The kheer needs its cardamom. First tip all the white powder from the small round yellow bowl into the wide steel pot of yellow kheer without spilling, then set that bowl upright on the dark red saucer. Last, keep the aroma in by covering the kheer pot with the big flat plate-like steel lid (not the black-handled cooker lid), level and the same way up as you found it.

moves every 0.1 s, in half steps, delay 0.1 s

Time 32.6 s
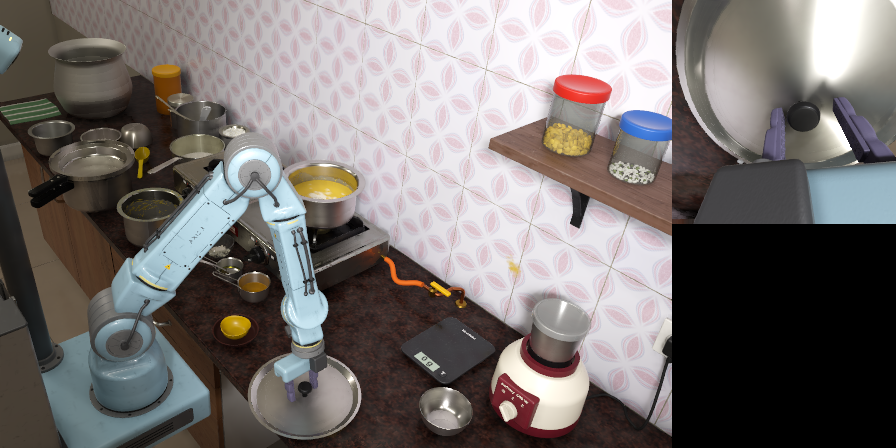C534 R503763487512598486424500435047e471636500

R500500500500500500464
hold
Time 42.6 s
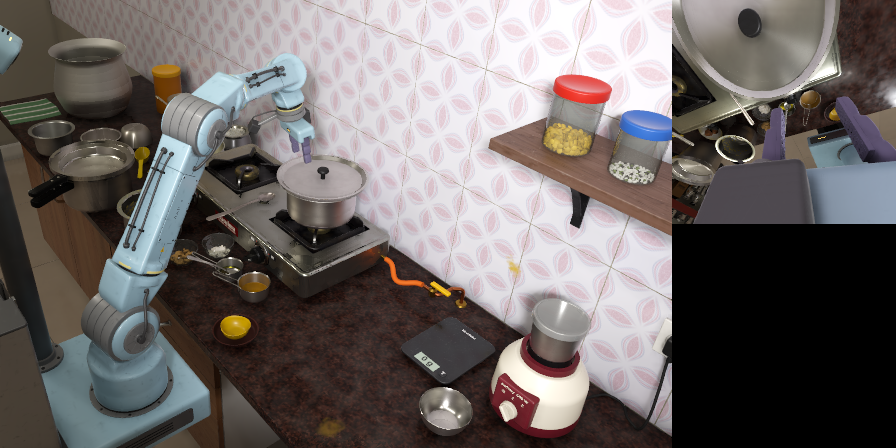C534 R486677598516598509551500414052e442627521

hold
hold
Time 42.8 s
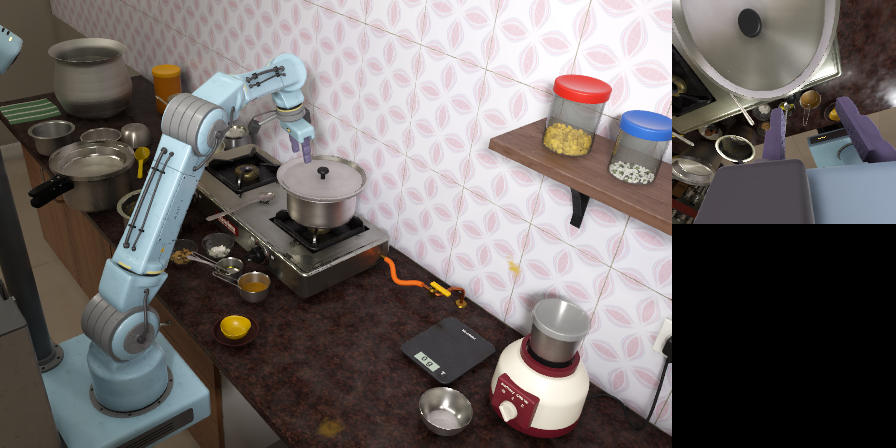C534 R486677598516598509551500414052e442627521

hold
hold
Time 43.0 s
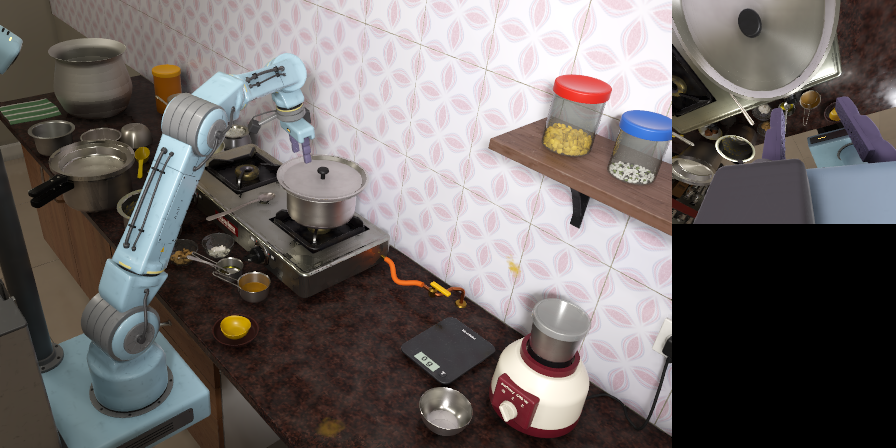C534 R486677598516598509551500414052e442627521

hold
hold
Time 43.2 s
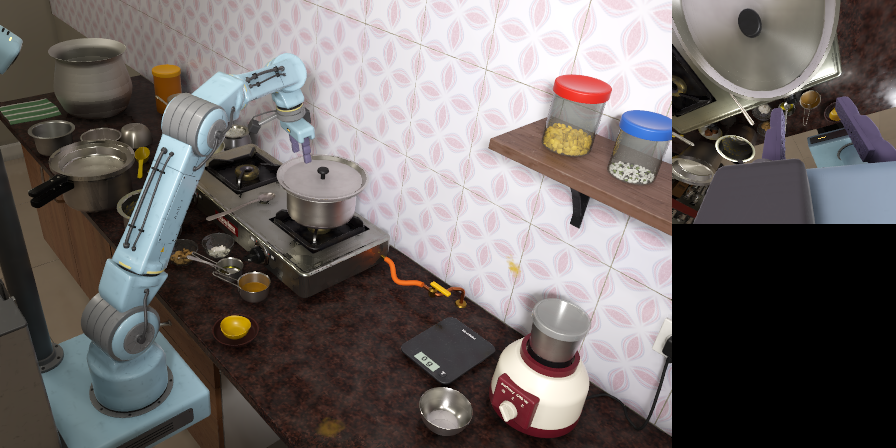C534 R486677598516598509551500414052e442627521

hold
hold
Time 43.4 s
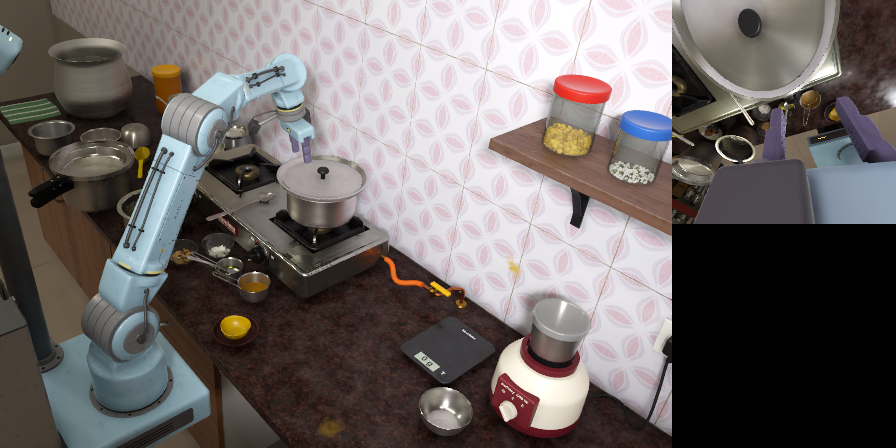C534 R486677598516598509551500414052e442627521

hold
hold
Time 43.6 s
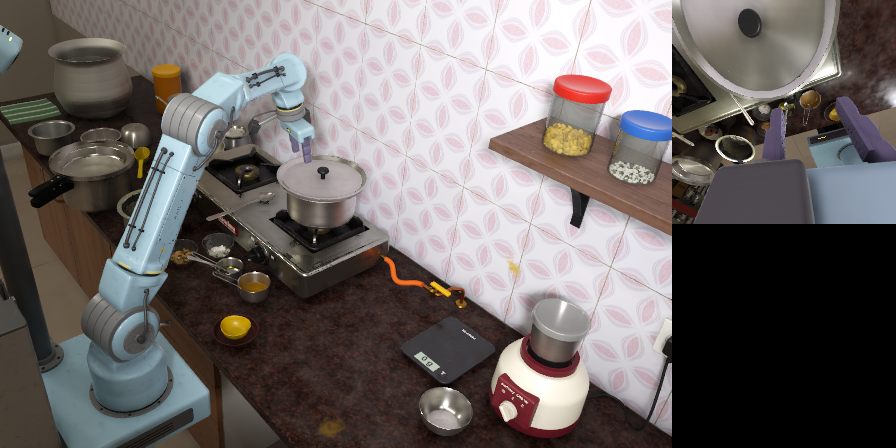C534 R486677598516598509551500414052e442627521

hold
hold
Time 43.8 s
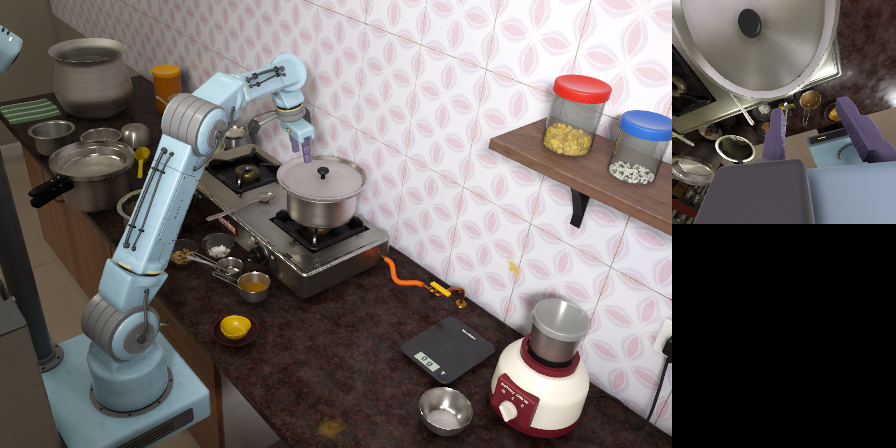C534 R486677598516598509551500414052e442627521

hold
hold
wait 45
done
